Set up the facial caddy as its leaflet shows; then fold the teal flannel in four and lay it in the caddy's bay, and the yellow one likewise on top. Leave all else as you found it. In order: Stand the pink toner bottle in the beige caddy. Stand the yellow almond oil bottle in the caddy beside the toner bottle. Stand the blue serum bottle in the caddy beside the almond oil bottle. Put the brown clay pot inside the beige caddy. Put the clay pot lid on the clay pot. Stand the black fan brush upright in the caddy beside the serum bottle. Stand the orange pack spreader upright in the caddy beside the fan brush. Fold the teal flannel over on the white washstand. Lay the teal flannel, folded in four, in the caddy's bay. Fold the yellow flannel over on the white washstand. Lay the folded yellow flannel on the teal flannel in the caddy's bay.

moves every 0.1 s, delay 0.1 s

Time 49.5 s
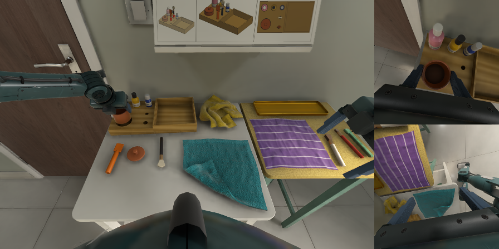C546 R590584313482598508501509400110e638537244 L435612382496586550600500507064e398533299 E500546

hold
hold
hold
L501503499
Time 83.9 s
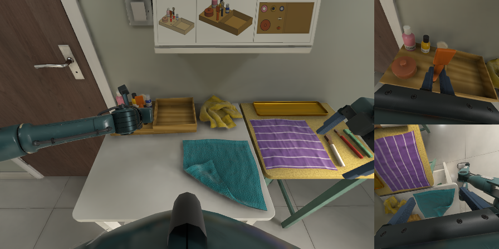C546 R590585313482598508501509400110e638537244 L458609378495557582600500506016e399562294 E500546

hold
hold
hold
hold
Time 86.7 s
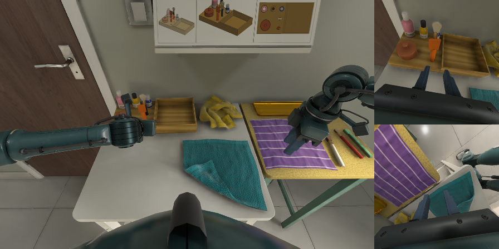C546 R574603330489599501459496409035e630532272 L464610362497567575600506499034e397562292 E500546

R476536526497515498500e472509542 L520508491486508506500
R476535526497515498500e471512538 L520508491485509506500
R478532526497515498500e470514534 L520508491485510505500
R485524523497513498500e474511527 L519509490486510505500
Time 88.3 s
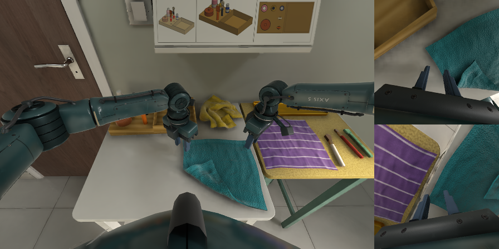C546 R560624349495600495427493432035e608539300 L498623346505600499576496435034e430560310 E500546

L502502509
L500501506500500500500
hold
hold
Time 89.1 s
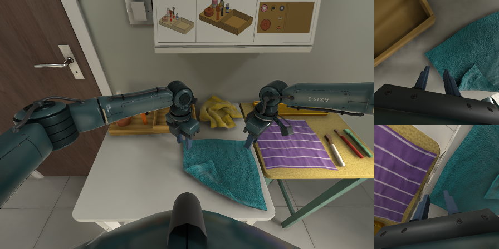C546 R560624349495600495427493432035e608539300 L500624349505600495574493433034e434560311 E500546

R500501504 L500501504
R500503509 L500503509
R500506515 L500506517
R500510519 L500509522
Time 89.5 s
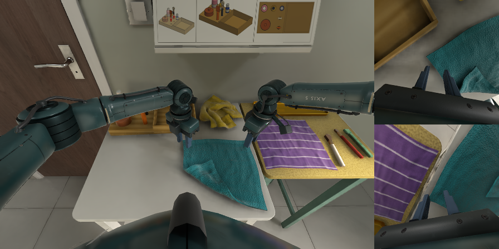C546 R560625352495600495427493432035e607540300 L499625352505600495574493433034e436560311 E500546

R500514516 L499513518e515501501
R500516510 L500516511
R500514504 L500514505
R500510501 L500511501
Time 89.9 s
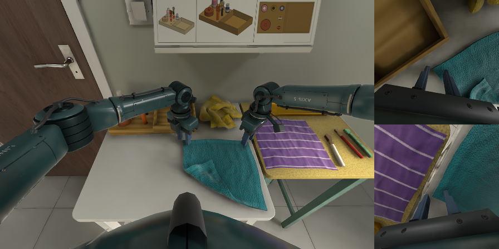C546 R560631358495600495427493432035e601544304 L499631359505600495574493433034e442561311 E500546

R501505500 L500505500
hold
hold
R500501500500500500466 L500503500500500500466
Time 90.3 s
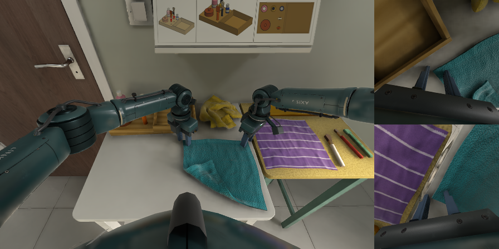C546 R560633358495600495427493432035e600545304 L499633359505600495574493433034e443562311 E500546

hold
hold
hold
hold
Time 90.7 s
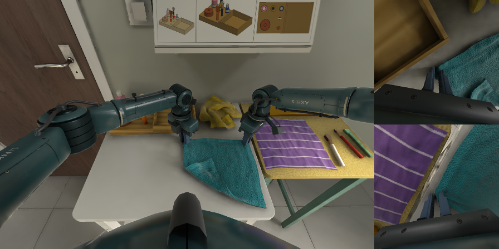C546 R560633358494600495427493432009e600545304 L500632359506600495574492433007e443563311 E500546

hold
R502501501 L497502501
R502495501 L496496501
R502490501 L497491500
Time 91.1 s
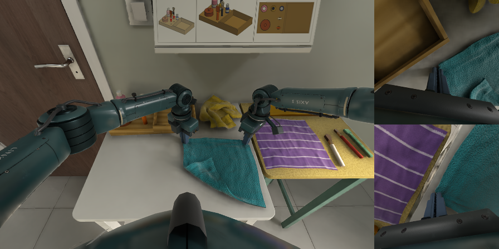C546 R560632358495600495427493432002e600545304 L500632359506600495574492433003e443562311 E500546

R501491500 L498492500
hold
hold
hold
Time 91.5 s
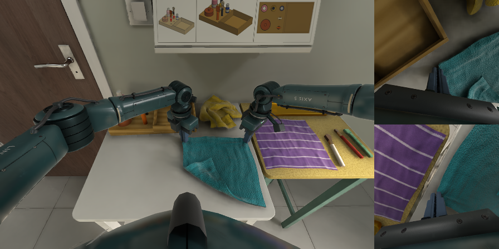C546 R560630358495600495427493432002e601544304 L500630359506600495574493433003e442561311 E500546

R500494500501498500500 L497494500501501500500
R497488500502496501500 L494488500502503499500
R493478501504493502500 L490478500504507498500
R489469501506489503500 L488469500506511497500
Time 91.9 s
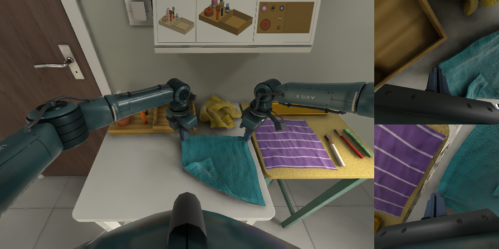C546 R558626358493600497430493429002e602542303 L498626359507600497571493430003e440560311 E500546

R487464501508487504500 L486464500508514497500e467481499
R487463501509486504500 L486463499509515497500
R487464501510485503500 L487465499510515496500
R487466501510484503500e509484492 L488466500510515497500
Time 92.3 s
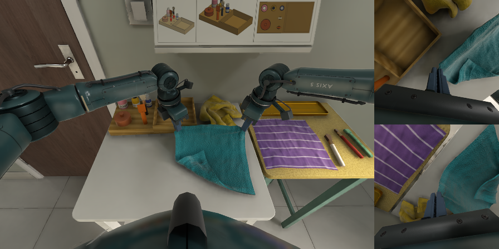C546 R553611358487599508446500416002e607536300 L493611359513599508555500416003e426553311 E500546

R487467501510485503500 L488468500510515498500
R488469501511485502500 L489468500510515498500
R487469501511485502500 L489469499511515498500
R487468501511485501500 L489469499511515499500
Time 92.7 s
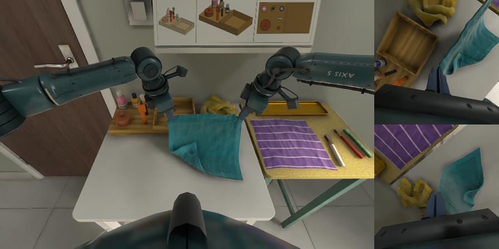C546 R547597359480596520467513407002e611530296 L488597359520596520535512407003e415548308 E500546

R487468500511486501500 L488469499511514500500
R487468501511486501500 L488467500511514499500
R487466501512486500500 L487466500512514500500e480486489
R486464501512487499500e501485495 L486465501512513500500e482484487
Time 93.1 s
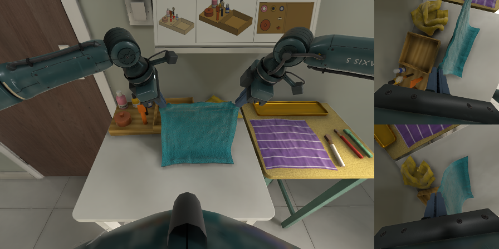C546 R541582359473591531487528405002e613527294 L483582358527591531514528405003e405543303 E500546

R486464500509490499500 L486465500509510501500
R486466500506493500500 L486466500506507501500
R490476500503496500500 L490475501503504500500
R494486501 L494485501
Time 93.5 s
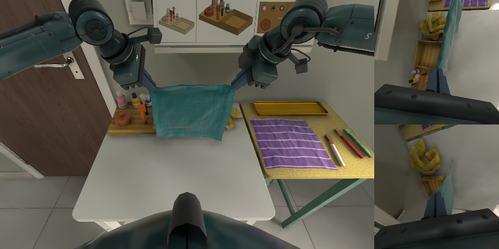C546 R535567359469587538500540408002e613521292 L477567358531587539501540408002e398537299 E500546

R497493501 L498494501
L499498500
hold
hold
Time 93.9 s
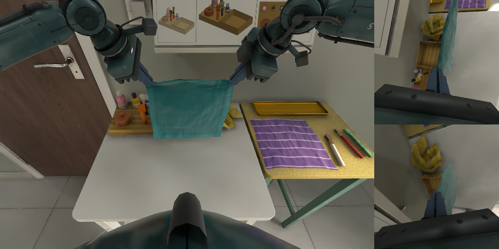C546 R534564359469587538501540409002e612519293 L476564358531587538501540408002e397535298 E500546

hold
hold
hold
hold
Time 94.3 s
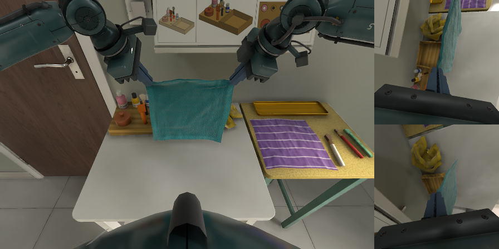C546 R534564359469587538501540409002e612519293 L476564358531587538501540408002e397535298 E500546

hold
hold
hold
hold
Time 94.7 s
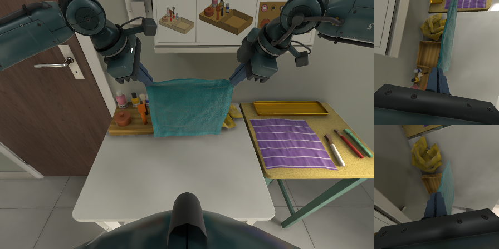C546 R534564359469587538501540409002e612519293 L476564358531587538501540408002e397535298 E500546

R500502494 L500502495
R500505487 L500505488
R500510478499500499500 L500511477
R500517469498500499500 L500518468498501499500
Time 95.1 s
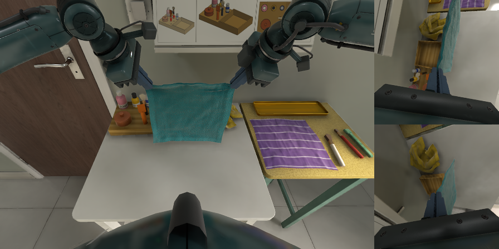C546 R534566355469587538500540408002e613519292 L476566355531587539501540409002e396536297 E500546

R500527463497500498500 L500527464496501497500
R500534462495501497500 L500534461495501496500
R500539463494501497500e505507497 L499538462494502496500e483515481
R499540463494500497500 L499539463493502495500e485513481
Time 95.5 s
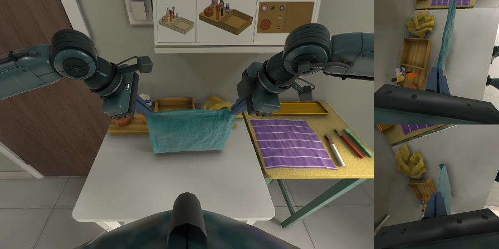C546 R534579339472590533501535406002e617523289 L476579338536587533501535406003e389542291 E500546

R499539462493501497500 L500539462493502495500
R500537461493501497500 L500537461494502495500
R500534459494500497500 L500535459494502496500
R500532458495500498500 L500532457494502496500
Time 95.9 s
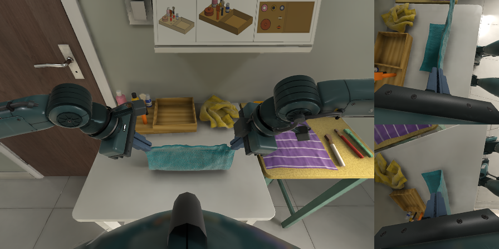C546 R534596322477594525501526403002e618527289 L476596321543587524501526403003e383548281 E500546

R500528461496501499500e499511502 L500527461496501497500
R500522467497501499500 L500522467498501498500
R500514477 L500514476
R500508486 L500507486499500500500
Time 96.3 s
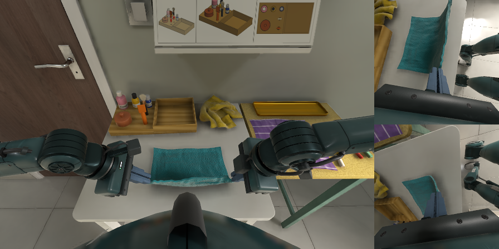C546 R534607307479595521500521402002e618533290 L476607307547586519500522402002e379553273 E500546

R500503493 L500503494
hold
L500500500499500500500
L500500500
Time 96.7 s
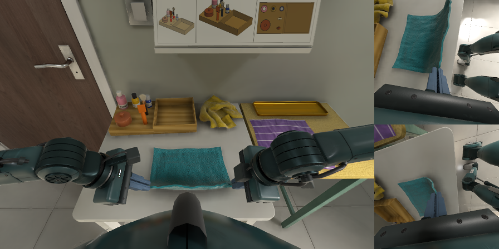C546 R534609303479596520500521402002e618535290 L476609303547586519501521402002e378554272 E500546

hold
hold
hold
hold
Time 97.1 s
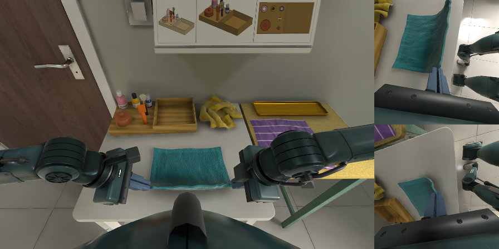C546 R534609303479596520500521402002e618535290 L476609303547586518501520402002e378554272 E500546

R500500501 L500500501
R500500505499500500500 L500500505499500500500
R499499511498500500500 L499499511498500501500
R498498522496499501500 L498498521496500502500
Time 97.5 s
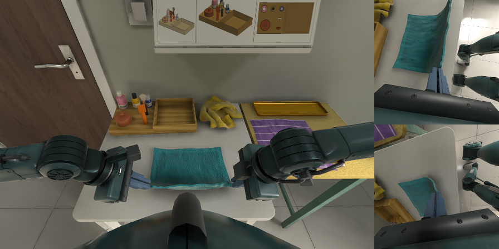C546 R534609305479596519500520402002e618535290 L476609304547587518501520402002e378554272 E500546

R497498532494499501500 L498498531494500502500
R496500538493500502500 L497500538493500502500
R495502541492500502500e485498514 L496502540492500503500
R496506540491500502500e484500515 L496505539491500503500e519500525
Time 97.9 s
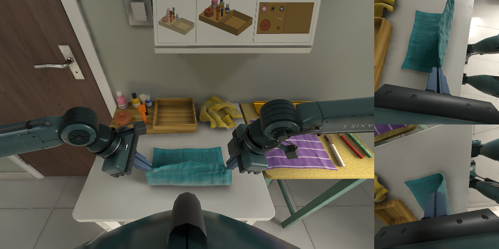C546 R533608319477597510501511401002e615533293 L475608319544589509500510401002e382554279 E500546

R498509538490500502500 L497509537491500503500e521501525
R500514534490500502500 L499515534490500504500e522503524
R500519530490500502500 L499519530490499505500
R500522526490500502500 L499522526490499505500
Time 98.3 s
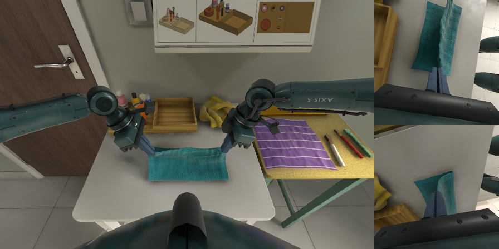C546 R531613336474596495501495400002e608535299 L474613334539592495500495400002e391554290 E500546

R501524522490499502500 L499524521490499504500
R501526517490499502500 L500525516490500504500
R500525512491500502500 L500525512491500504500
R500520507493500501500 L499521507493499503500
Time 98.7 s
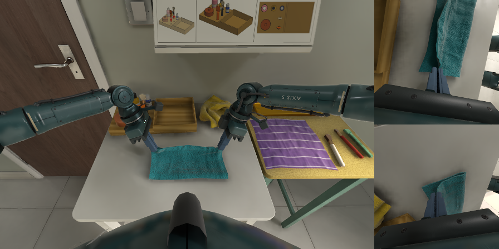C546 R531624344471593480502480402002e599545305 L474623343534592481501479402002e403559299 E500546

R501514503496500501534 L499514504496499502534
R500506501 L500506502
L500502500
R500500501
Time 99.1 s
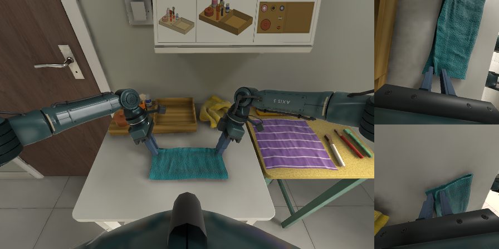C546 R531629346469592475502474403022e594550307 L474629344532592476502474403023e409562301 E500546

hold
hold
R501499500 L500499500
R501494501 L499494501
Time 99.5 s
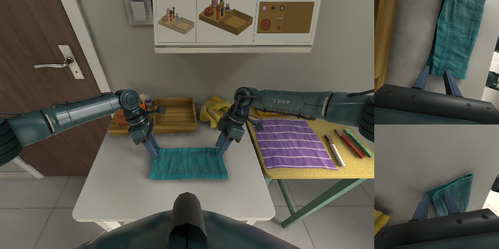C546 R531629346469592475502475403036e594550307 L473629344532592476502474403036e409562301 E500546

R502488502500500500528 L498488502
R503479503500499499500 L495479502
R503474503501498498500 L491472501501501500500
R499480501505493497500 L480472495506501498500e473482488
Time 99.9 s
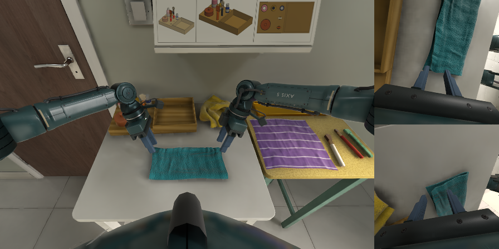C546 R532622347471592475503475403054e595547307 L472622345532592477502475403036e407559301 E500546

R495491498508489495500 L469475488510500497500e458483474
R492498497510487493500 L462478483512500496500
R492500497510486493500 L460479481513500495500
R492501497510486494500 L460480480513501495500
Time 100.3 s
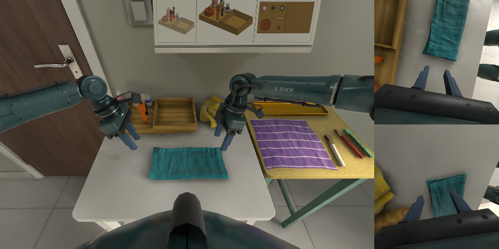C546 R530618346482597483518487403064e594542308 L458611339536593491501490400036e391553290 E500546

R492501497510487494500 L460479481513501495500
R491501497510487493500 L460479481513500495500
R491500498510486493500e488487505 L460479481513500496500
R491500498510486493500e488489505 L464481483512500496500
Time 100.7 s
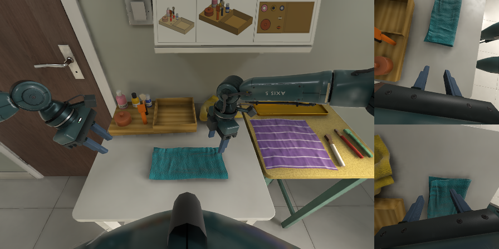C546 R526618345494600496537499407064e591538309 L440601331543590510500511401036e375547267 E500546

R492500498511487494500e489491504 L470485486510501497500
R491501497510487494500e488491504 L479490490507501498500
R491500498510486493500e488494504 L488494494504500498500
R491499499510486493500e487494504 L494496498
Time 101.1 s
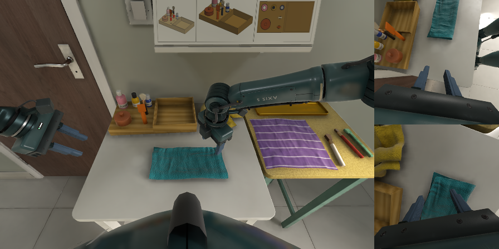C546 R522618344503599512556508418064e586534311 L428595325547586522500525403036e369540247 E500546

R491500498510487493500
R490499498510487494500
R490499497510486494500
R490499498510486493500
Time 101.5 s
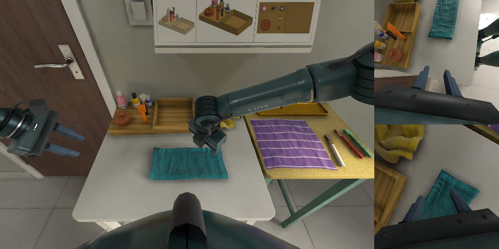C546 R518618343509595529573513433064e580531313 L427595325547585523501526403036e369539245 E500546

R490499498510487493500
R490499498510487494500
R490499498510486494500
R489498498510486493500
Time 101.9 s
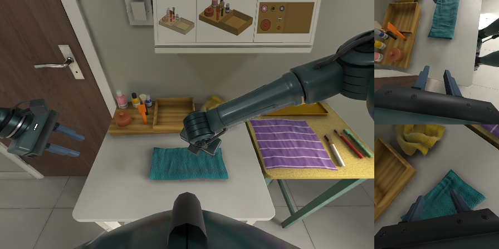C546 R514618342510589545587514453064e573530314 L427595325547585523501526403036e369539245 E500546

R489498497510487493500
R489499497511487493500
R489499497510487494500
R489498497510487494500
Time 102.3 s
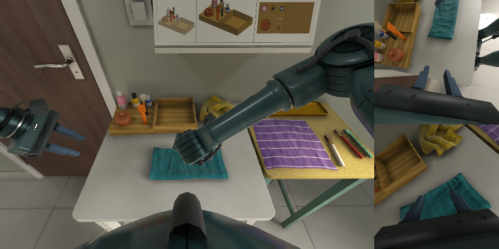C546 R509618341508579561596510474064e565529315 L427595325547585523501526403036e369539245 E500546

R488498497510486493500
R489499497510487493500
R490499497509488495500
R492499498506491496500
